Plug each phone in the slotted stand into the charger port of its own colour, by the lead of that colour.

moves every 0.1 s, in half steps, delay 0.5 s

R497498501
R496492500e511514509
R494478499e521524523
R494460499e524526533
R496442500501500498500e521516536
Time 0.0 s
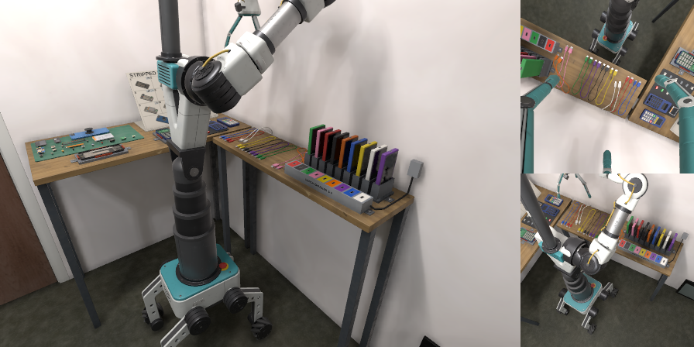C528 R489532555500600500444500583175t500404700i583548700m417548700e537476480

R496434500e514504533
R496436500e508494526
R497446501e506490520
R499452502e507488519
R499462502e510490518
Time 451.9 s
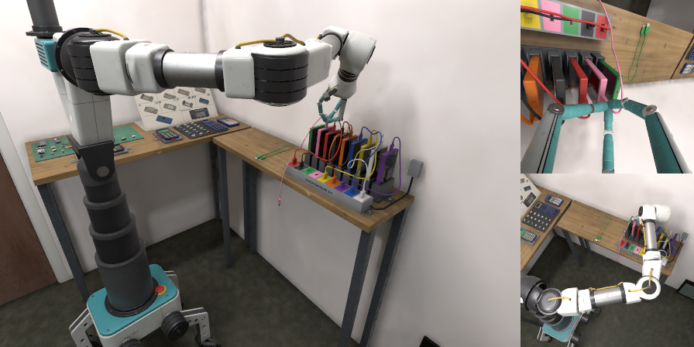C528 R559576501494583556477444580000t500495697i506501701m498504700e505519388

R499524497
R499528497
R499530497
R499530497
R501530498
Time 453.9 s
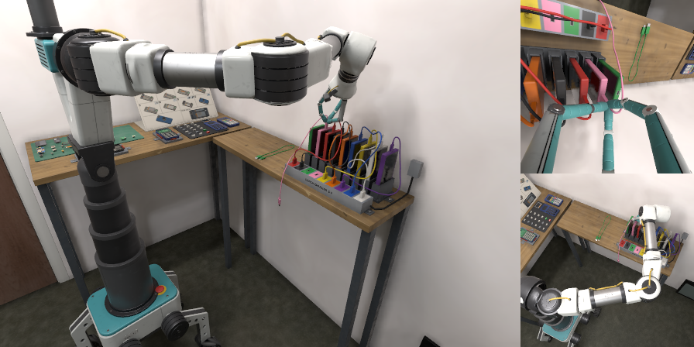C528 R559577501493583556477444580000t500495697i506501701m498503700e505519388

R496502498
R496506498
R497508497
R497512497t500513495i472486486m522485487
R499516497t500514494i470484484m525483485
R499520497t500515494i469484483m526482485
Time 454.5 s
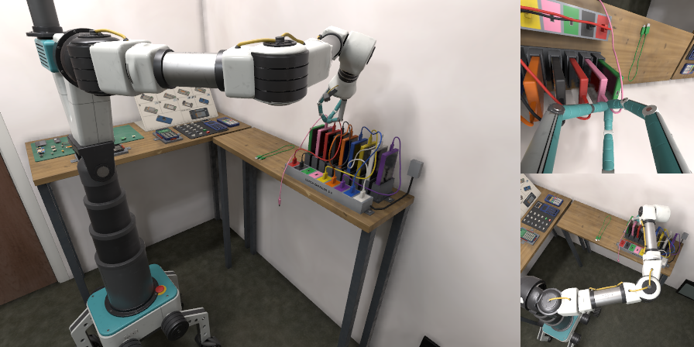C528 R559577501494583556477444580000t500495697i506501701m498503700e505519388

R499524497
R499526497
R499530497
R499532497
hold
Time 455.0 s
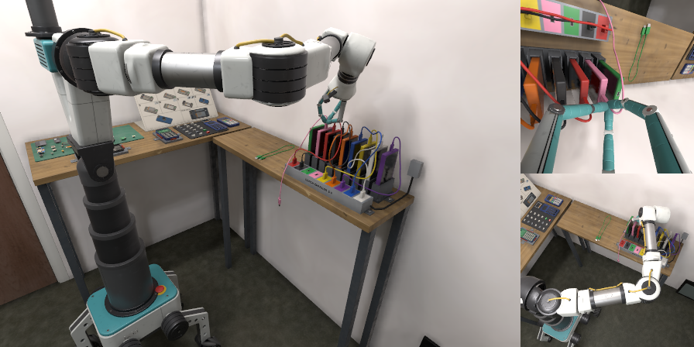C528 R559577501494582557477444579000t500496696i506502701m498504700e505519388

hold
hold
R499514502
R498500504
R498492505
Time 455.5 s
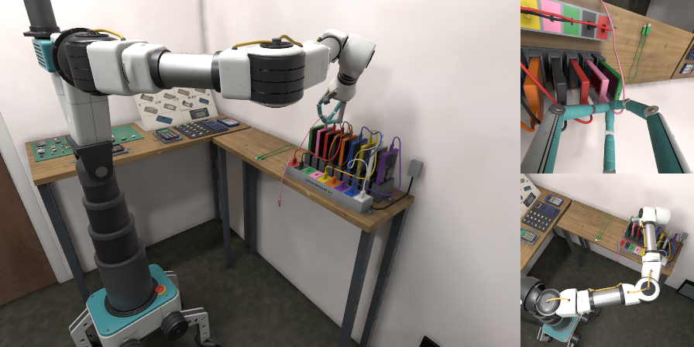C528 R559578500494582558477443579000t500498696i506505700m499506700e505520388

R498488505
R496488505
hold
hold
hold
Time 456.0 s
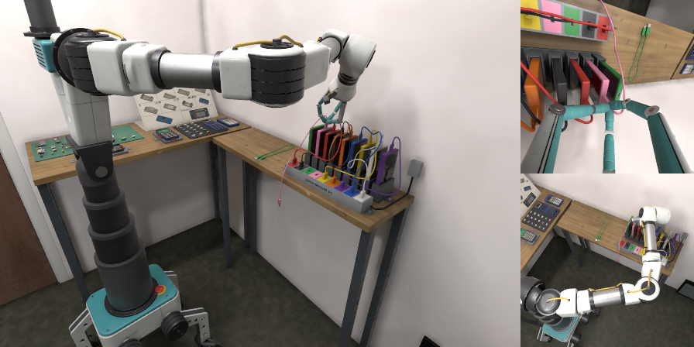C528 R559578501493582557477444579000t500498696i506504700m498505700e505520388

hold
hold
R496500498
R496504498
R496508498
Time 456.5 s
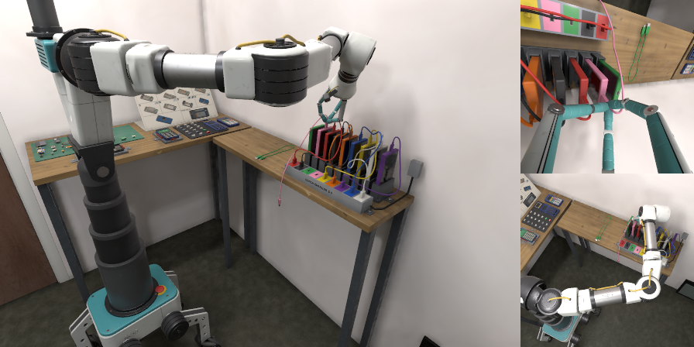C528 R559577501493583556477444580000t500496696i506502701m498503700e505519389

R496510498
R497514497
R499518497
R499522497
R499526497
R499530497
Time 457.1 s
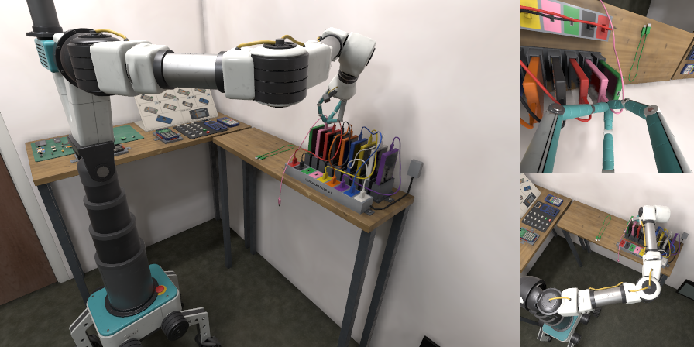C528 R559577501494582556477444580000t500496696i506503700m498503700e505519388

R499532497
R499532497
hold
hold
R499514502e502496505
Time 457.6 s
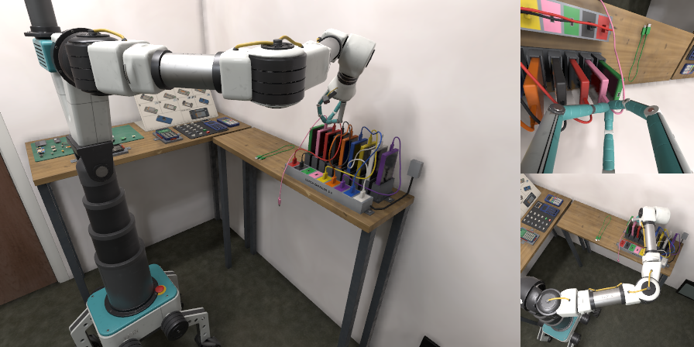C528 R559578500494582557477443579000t500498696i506504700m498505700e505520388

R498498505e503490508
R499490508
R497486507
hold
R495488502
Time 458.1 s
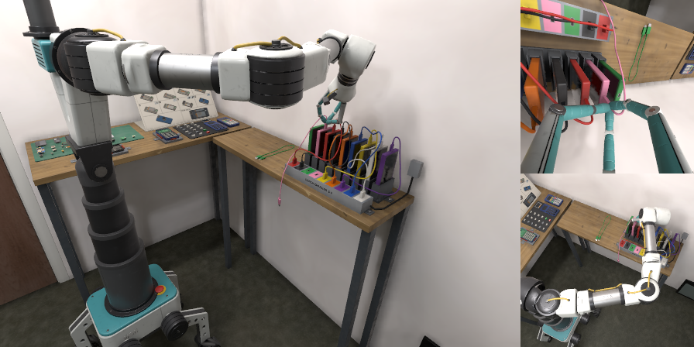C528 R559578500494581558477443579000t500499695i505506700m498505700e505520388

hold
R496492500
hold
hold
R496500500
